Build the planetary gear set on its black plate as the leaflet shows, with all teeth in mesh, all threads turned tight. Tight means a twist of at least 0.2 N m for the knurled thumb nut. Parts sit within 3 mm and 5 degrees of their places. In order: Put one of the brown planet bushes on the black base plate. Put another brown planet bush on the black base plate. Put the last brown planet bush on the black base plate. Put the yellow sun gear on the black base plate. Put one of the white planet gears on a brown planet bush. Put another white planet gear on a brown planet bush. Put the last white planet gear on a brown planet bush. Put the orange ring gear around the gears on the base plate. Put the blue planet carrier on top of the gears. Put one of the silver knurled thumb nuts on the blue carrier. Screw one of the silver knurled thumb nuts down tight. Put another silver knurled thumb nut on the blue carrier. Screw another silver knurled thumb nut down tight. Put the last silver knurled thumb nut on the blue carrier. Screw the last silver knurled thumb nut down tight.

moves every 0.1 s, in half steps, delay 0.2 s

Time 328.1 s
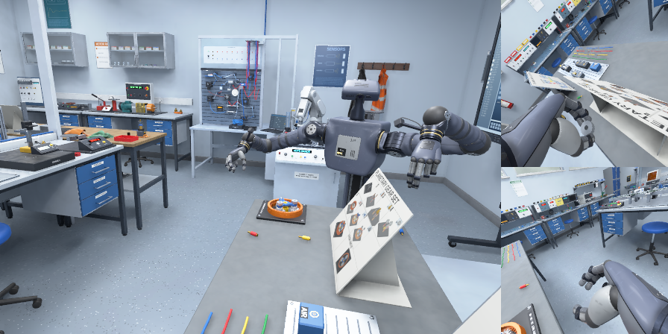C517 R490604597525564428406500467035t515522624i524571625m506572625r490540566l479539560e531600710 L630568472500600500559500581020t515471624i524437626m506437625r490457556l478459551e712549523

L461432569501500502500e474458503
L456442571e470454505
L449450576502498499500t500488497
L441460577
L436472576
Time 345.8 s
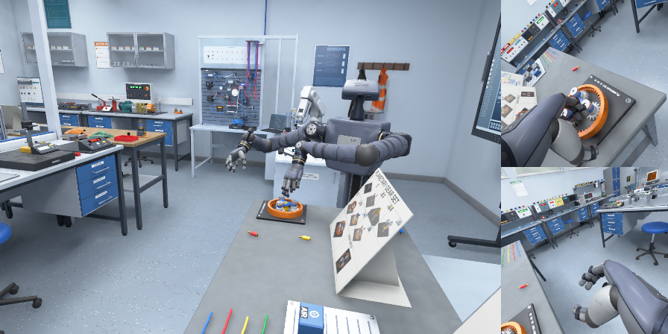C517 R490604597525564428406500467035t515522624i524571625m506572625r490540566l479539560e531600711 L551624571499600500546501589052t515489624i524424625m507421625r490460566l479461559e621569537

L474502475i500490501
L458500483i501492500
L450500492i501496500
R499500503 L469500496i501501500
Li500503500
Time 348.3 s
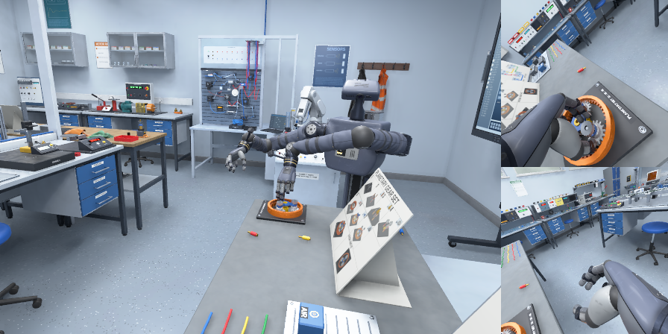C517 R489604597525564428406500467035t515522624i524571625m506572625r490540566l479539560e531599711 L541625563500600500528500596035t515478624i524428626m506428625r490460566l479461559e614555546

L501502502500446500500t500495499i500506499m500505499r500500499l500500499e476566528
L502502499498464501500t500500501i500501500m500501500r499500500l500500501
L502500499498474501500t500496500i500502500m500502500l501500500
L502500499500480500500t500500501i500499501m500499501r500500501l500500501
L500500500500488500500t500499500i500499500m500499500
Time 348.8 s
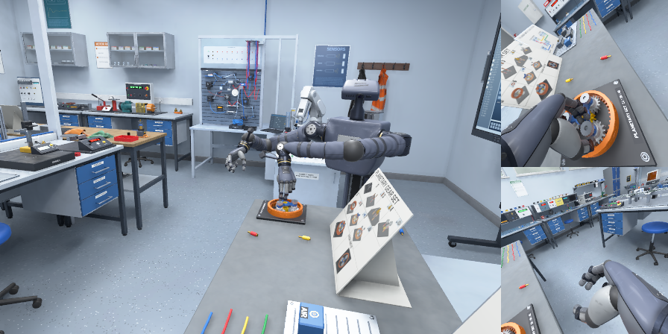C517 R489604597525564428406500467035t515522624i524571625m506572625r490540566l479539560e531599711 L541625563499600500486500599031t515477624i524431625m506431625r490460566l479461559e609568552

hold
hold
hold
L502500499500504500500t500496500i500504500m500504500
L500500500500510500500t500495500i500505500m500505500
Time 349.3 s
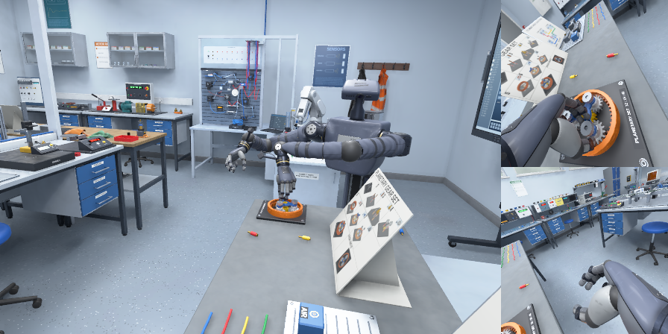C517 R489604597525564428406500467035t515522624i524571625m506572625r490540566l479539560e531599711 L541625563499600500481500598031t515476624i524430625m506430625r490460566l478461560e608568553

L500500500500520500500t500495500i500505500m500505500
L500500500500532500500t500499500i500501500m500501500
L501500497500550500500t500496499i500501499m500501499r500500499l501500499
L502500499500568500500t500491497i499503498m500503498r500500497l501500497e537504448
Re499504498 L502500499500574500500t500490497i499504499m500504498e545518443
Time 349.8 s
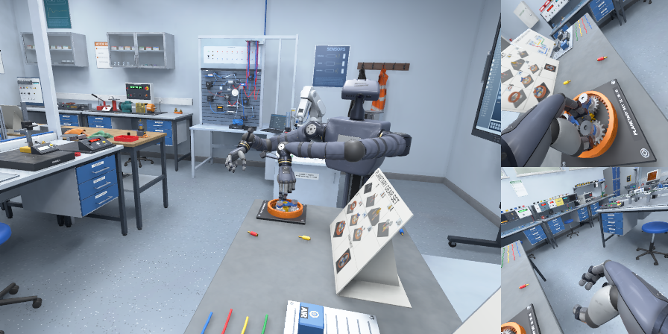C517 R489604597525564428406500467035t515522624i524571625m506572625r490540566l479539560e531599711 L540625563500600500507500600023t515472624i524435625m506435625r490460566l479461560e612567548

L501498497500572500500t500490497r500500497l501500497e547522447
L501498497500558500500i500505499r500500497l501500497
L501498497500542500500t499489498m500505499r500500497
L499498498500522500500i499505499r500500497l500500498
L499498498501508502500t499489497i499506499r500500497l500500498
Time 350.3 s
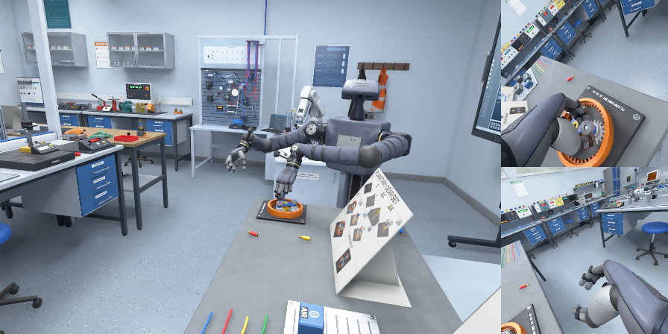C517 R489604597525564428406500467035t515522624i524571625m506572625r490540566l479539560e531600711 L541625563500600500562500579020t516471624i524435625m506435625r490460561l479461555e622570536

hold
Lm500505498r500499498l500499498
hold
Lt499489497i499504498m500504498
L500498500500496500500t499495499i500502500m500502500
L500498500500492500500t500501500i500499500m500499500r500501501l500501501
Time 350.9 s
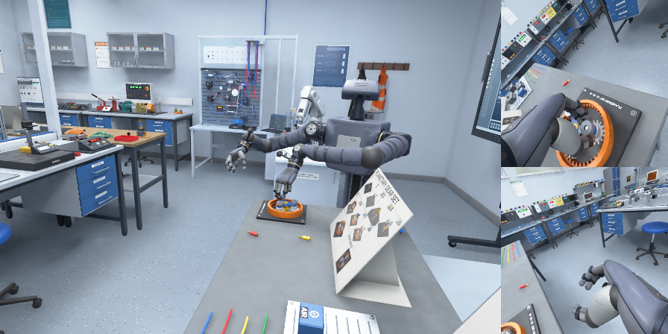C517 R489604597525564428406500467035t515522624i524571625m506572625r490540566l479539560e531600711 L541625563499600500564500577020t516471624i524436625m506436625r491459557l479460552e623570535

L502500499500484500500t500502500i500498500m500498500
L502500499500472500500t500503500i500497500m500497500
L500500500500456500500i500497500m500497500
L499500503500438500500
L498500501500428500500r500500503l500500502e457506552
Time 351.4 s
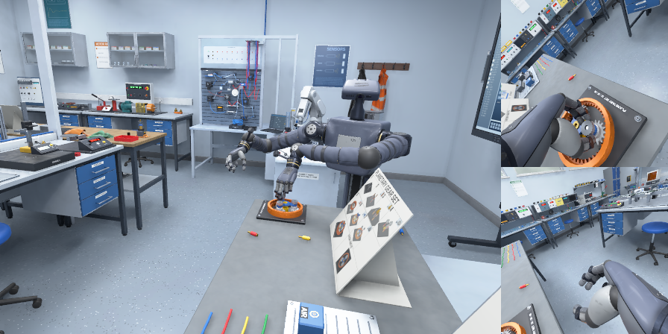C517 R490604597525564428406500467035t515522624i524571625m506572625r490540566l479539560e531600710 L541625563499600500545500589027t516475624i524433625m506433625r491460558l479461553e619572539

L500500500500428500500i500499500m500499500
L502500499499440498500r500500503l500500504
L503500501499454498500r500500502e474500539
L501500502500472500500t499501500r500500502l500500503
L500500500r500500502
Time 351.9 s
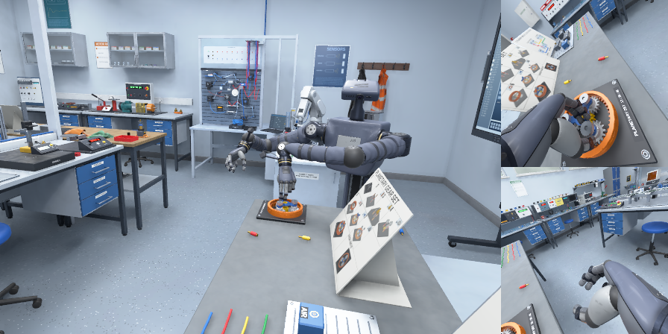C517 R489604597525564428406500467035t515522624i524571625m506572625r490540566l479539560e531600710 L541625563500600500486500599029t516475624i524431625m506431625r491461562l478461557e609573552

Ll500500502
Lr499500502
Lt500498500i500501500m500501500r499499502l501500501
Lt500495500i500504500m500505500
Lt500495500
Lt500495500i500504500m500505500
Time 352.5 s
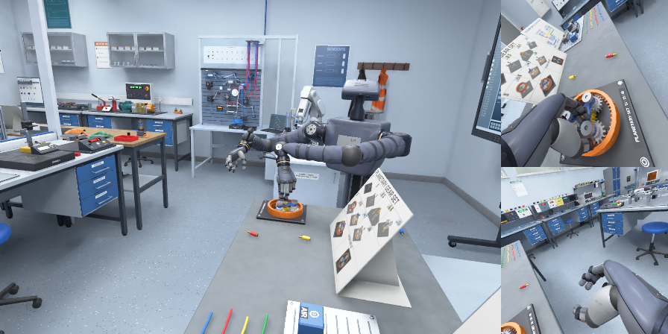C517 R489604597525564428406500467035t515522624i524571625m506572625r490540566l479539560e531600710 L541625563500600500482500598028t515475624i524432625m506432625r490460565l479461559e609573553

Lt500501500i500504500m500505500
Lt500497499i500501500m500501500
Lt502484495i499506498m500506497r500500498l500500499
Lt503472490i498510496m499510495r500500497l500500497
Lt504468487i498514495m499513493
Lt504470488r500500497l501500497
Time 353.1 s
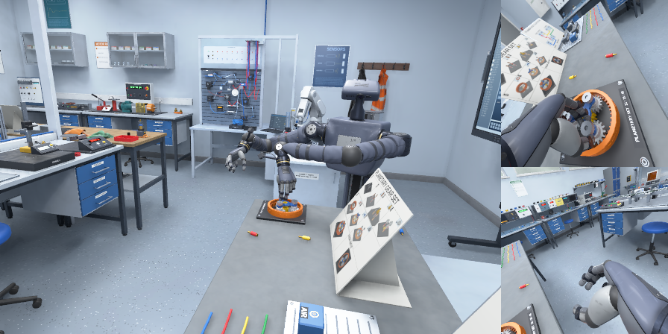C517 R489604597525564428406500467035t515522624i524571625m506572625r490540566l479539560e531600710 L541625563500600500483500598020t515471624i524436625m506437625r490460564l479461558e609573553

Lm500513494r500500497
Ll501499498
Lr500499497l500499498
hold
Lr500499497l500500498
hold
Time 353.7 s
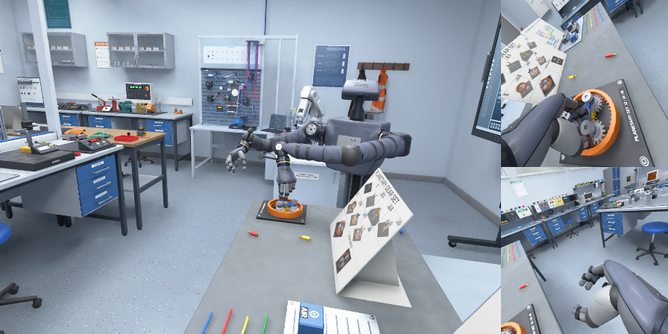C517 R489604597525564428406500467035t515522624i524571625m506572625r490540566l479539560e531600710 L541625563500600500483500598018t515470624i525437625m506437624r490460559l479460554e609573553

Lr500499498l500499498
hold
hold
Li497514495r500499499
hold
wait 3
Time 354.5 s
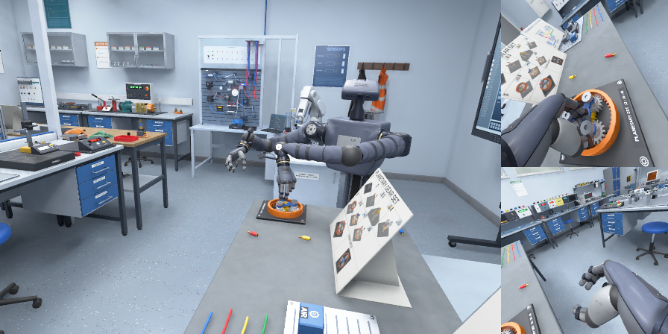C517 R489604597525564428406500467035t515522624i524571625m506572625r490540566l479539560e531600710 L541625563500600500483500598018t515470624i524437625m506437624r490458556l478459551e609573553

hold
L499498498500508500500
L499498498500518500500
L502498499500526500500
L502498499500530500500
L499498498500522500500
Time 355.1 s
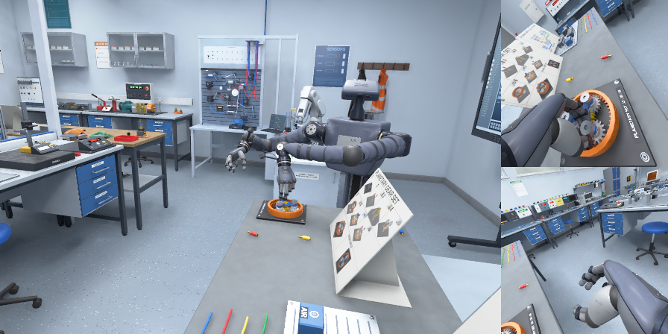C517 R489604597525564428406500467035t515522624i524571625m506572625r490540566l479539560e531600710 L541625563500600500494500600018t516470624i524436625m506438624r490458556l478459551e610573550

L499498498500510500500t502473491i498513496m500511496r499499500
Lt502471489i497514495m500512495
Lt502470488
hold
L500500500500508500500e504492494
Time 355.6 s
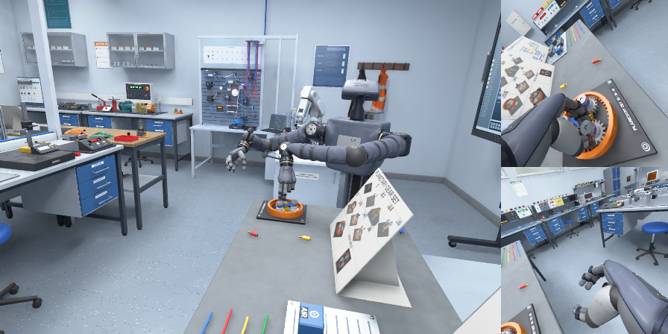C517 R489604597525564428406500467035t515522624i524571625m506572625r490540566l479539560e531600710 L541625563500600500505500600019t516470624i523436625m506438625r490457556l478459551e612573548

L500500500500518500500e512490485
L500498500500526500500
L500498500500530500500t501475491i499512496m499510496l500499499
L500498500500522500500t500479493i499510497m500508496
L500498500500510500500i499511497
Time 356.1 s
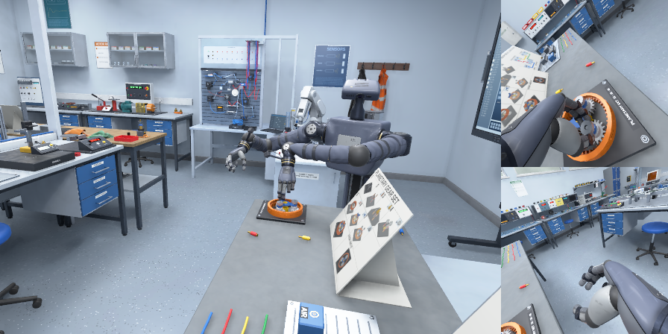C517 R489604597525564428406500467035t515522624i524571625m506572625r490540566l479539560e531599711 L541625563500600500523500597019t516470624i523436625m506438625r490457556l478458551e615571544

Li498510497
Lt499479493
Lt500478492i498511496m499510496
L500500500501508502500t500478493
L500500500500520500500t500477492
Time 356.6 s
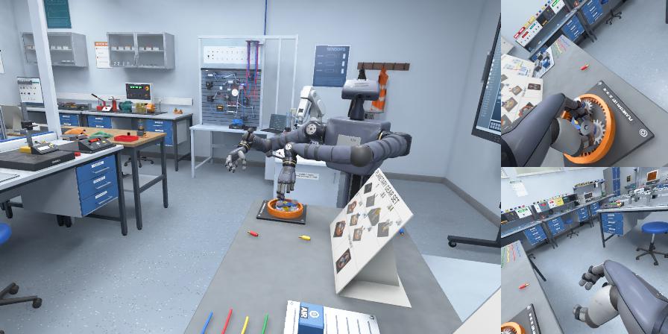C517 R489604597525564428406500467035t515522624i524571625m506572625r490540566l479539560e531599711 L541625563500600500527500596019t515470624i523436625m506437625r490457556l478458551e615571543

L500498500500528500500t500479493
L500498500500530500500i499510497m500509497
L500498500500522500500
hold
Lt500476491i498512496m500511495
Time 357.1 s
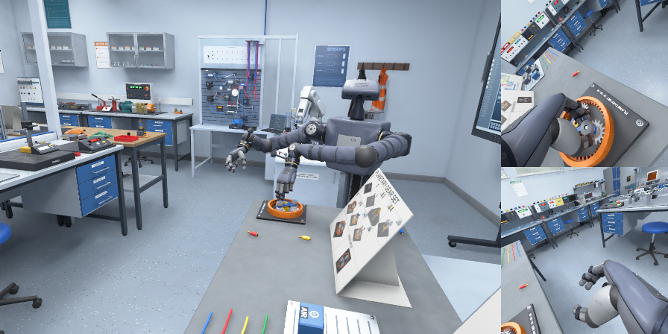C517 R490604597525564428406500467035t515522624i524571625m506572625r490540566l479539560e531599711 L541625563500600500548500588019t515470624i524436625m505437625r490457556l478458551e619570539

Lt500473489i498514495m500512494
Lt501471488m500513493
L500498500500508500500m500513494e506492494
L500498500500520500500e512490487
L499498498500528500500i497514495
L499498498500530500500
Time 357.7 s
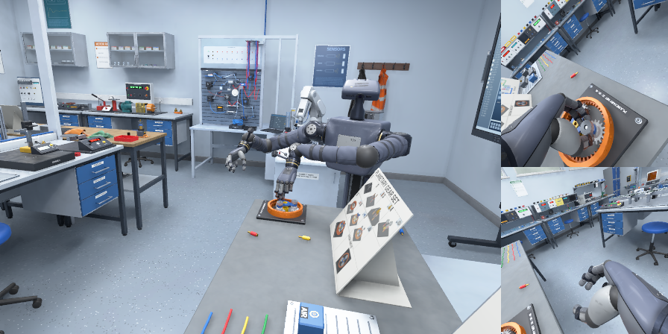C517 R489604597525564428406500467035t515522624i524571625m506572625r490540566l479539560e531600710 L541625563500600500552500585018t515470624i525437625m505437625r490457556l478458551e621569537

L500498500501522502500
hold
L500498500500502500500
hold
Lt499472489
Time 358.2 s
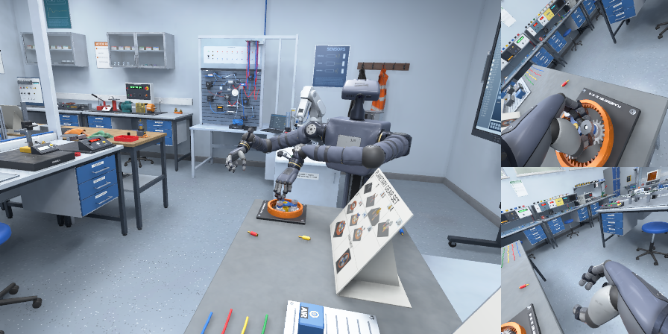C517 R489604597525564428406500467035t515522624i524571625m506572625r490540566l479539560e531600710 L541625563500600500566500575018t516470624i524436625m505437625r489457556l478458551e624569534

hold
Lt499481493i498510497m500509496
Lt500495499i500502499m500502499
Lt500501500i500499500m500499500
Lt500502500i500498500m500498500
Lt500503500i500497500m500497500
Lt500505500i500495500m500495500r500501501l500501501
Lt499505500i500495500m501494500r500502503l501502503
Lt499503500i500497500r501503505l501502505
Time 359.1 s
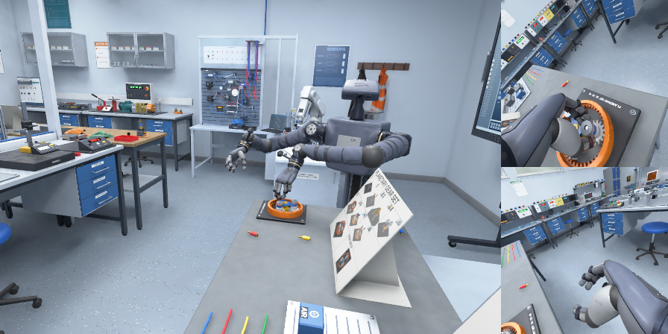C517 R489604597525564428406500467035t515522624i524571625m506572625r490540566l479539560e531600710 L541625563500600500566500575027t516474624i524432625m505433625r490457556l478458551e624569534

Lr500501506l501503504
Ll501501505
Lr500500504
Lr500500502l500499503
Lr500500502l500500502
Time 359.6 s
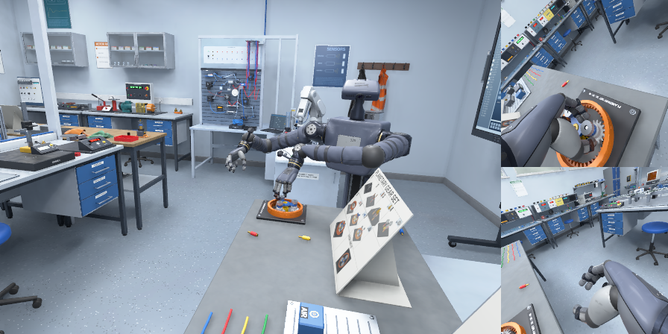C517 R489604597525564428406500467035t515522624i524571625m506572625r490540566l479539560e531600710 L541625563500600500566500575034t515478624i524429625m506429625r490459564l479461558e624569534

hold
hold
L500500500500496500500
L500500500500490500500
L500500500500480500500
L500500500500466500500
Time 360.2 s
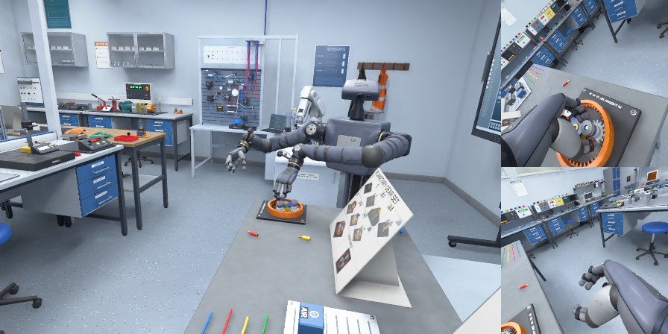C517 R489604597525564428406500467035t515522624i524571625m506572625r490540566l479539560e531600710 L541625563500600500564500577034t515478624i524429625m506429625r490459566l479461560e623569535

L500500500500446500500e464500536
L500500500500428500500
L500498500500422500500
L501500502500424500500
L501502502499438498500
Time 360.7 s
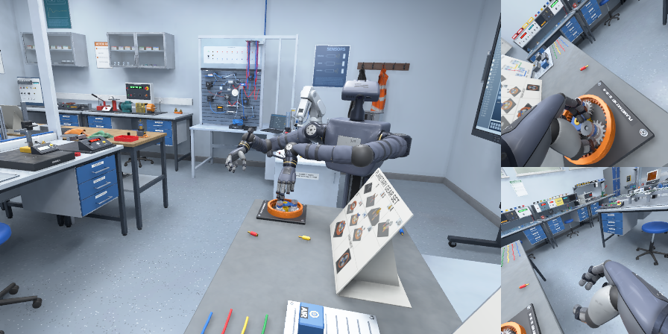C517 R489604597525564428406500467035t515522624i524571625m506572625r490540566l479539560e530600710 L541625563499600500514500599034t515478624i524429625m506429625r490459566l479461560e613571546

L500500500499456498500
L502500499500478500500
L500500500500494500500
hold
hold
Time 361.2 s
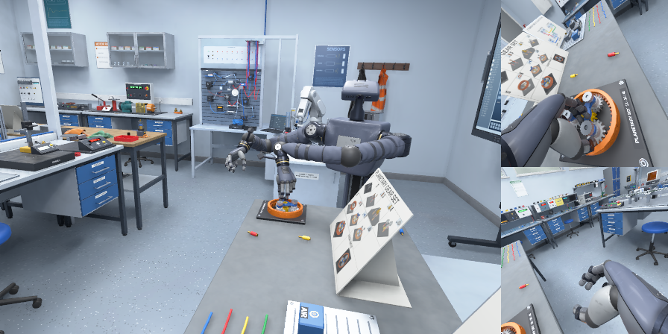C517 R489604597525564428406500467035t515522624i524571625m506572625r490540566l479539560e530600710 L541625563500600500479500598034t515478624i524429625m506429625r490459566l479461560e608574554

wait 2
Lt500495500i499503500m500504500
hold
Li500503500m500504500
Lt500496500i500503500m500504500
Lt500496500i500503500m500504500
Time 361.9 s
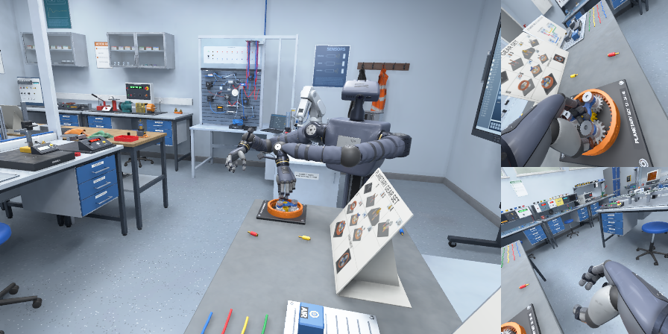C517 R489604597525564428406500467035t515522624i524571625m506572625r490540566l479539560e530600710 L541625563500600500479500598026t515473624i524432625m506433625r490459566l479461560e608574554

Lt500501500i500503500m500504500
Li500503501m500499500
Li500504501m500499500
Lt500499500i500499500m500501500
Lt501487497i499504498m500506498r500500499l500500499
Lt502476493i498510496m499512496r500500497l501500497
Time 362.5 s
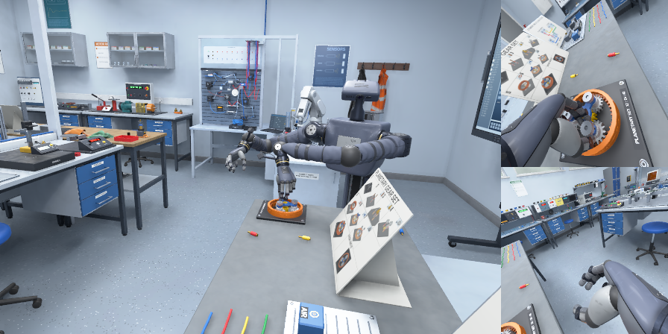C517 R490604597525564428406500467035t515522624i524571625m506572625r490540566l479539560e530600710 L541625563500600500479500598024t515474624i524436626m506435625r490459566l479461560e608574554

Lt502473491i498513496m499513495
Lt502480493i499510497m500510496r500500497l501499497
Lt502480493i499511497r500500497l501500497
Ll500500498
Li498510497r500500497l500500498
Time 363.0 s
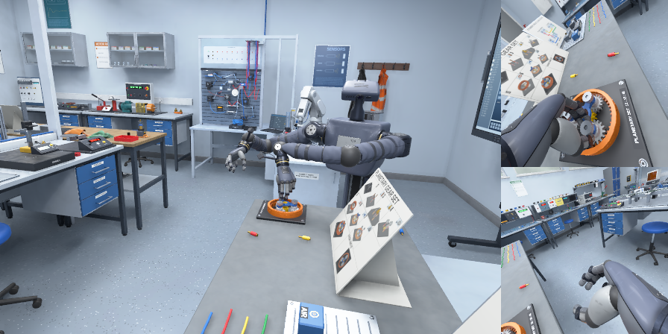C517 R489604597525564428406500467035t515522624i524571625m506572625r490540566l479539560e530600710 L541625563500600500479500598019t515471624i524436625m506437625r490459562l479460556e608574554

hold
Lt501479493r500499497l500499498
hold
hold
Lr500499499l500499499
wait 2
Lr499499499l500499499
hold
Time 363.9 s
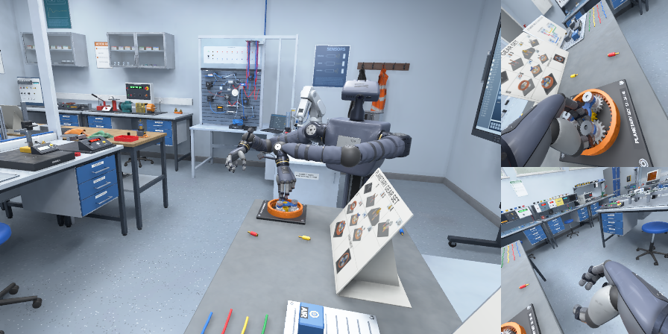C517 R489604597525564428406500467035t515522624i524571625m506572625r490540566l479539560e530600710 L541625563500600500479500598019t516471624i524437625m506437625r489457556l478458551e608574554

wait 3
L502500499500506500500e502494495
L502500499500516500500e506486487
L502500499500526500500
L500498500500530500500t500478493m499510496
L499498498500524500500t499475491i498513496m499511495
L500500500500512500500t499472489i498514495m500512494
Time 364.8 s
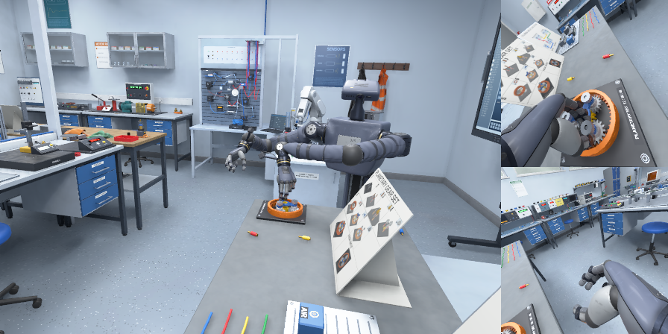C517 R489604597525564428406500467035t515522624i524571625m506572625r490540566l479539560e531600710 L541625563500600500493500600019t517471624i523436625m506438625r489457556l478458551e610572550

Lt499470488i498515495m500513494
hold
hold
L500498500501512502500
L500498500501524502500
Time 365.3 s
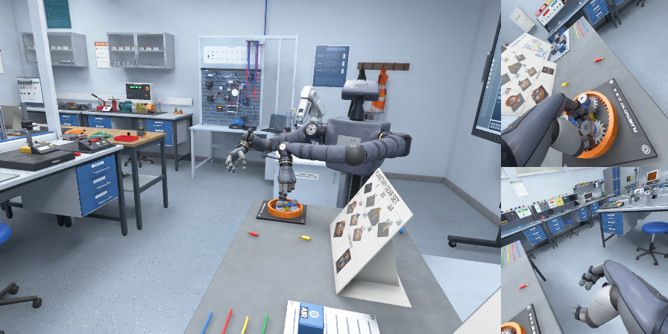C517 R489604597525564428406500467035t515522624i524571625m506572625r490540566l479539560e531600710 L541625563500600500501500600018t517470624i523436625m506438624r489457556l478458551e611572549

L499500498500530500500t498471488
L500500500500530500500
L500498500500520500500
hold
hold
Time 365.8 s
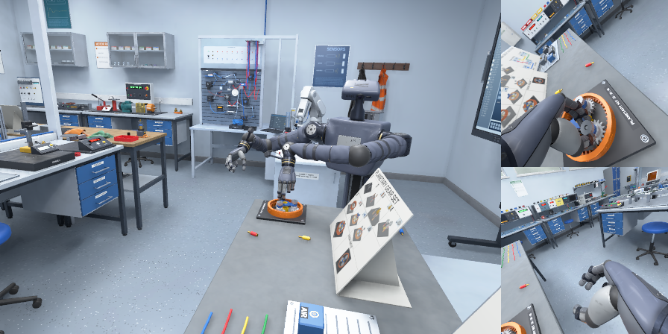C517 R490604597525564428406500467035t515522624i524571625m506572625r490540566l479539560e531600710 L541625563500600500522500597018t517470624i523436625m505438624r489457556l478458551e615571544

L500500500500512500500t497471489
L500500500500524500500
L500498500500530500500
L500500500500530500500t496471488
L500500500500520500500
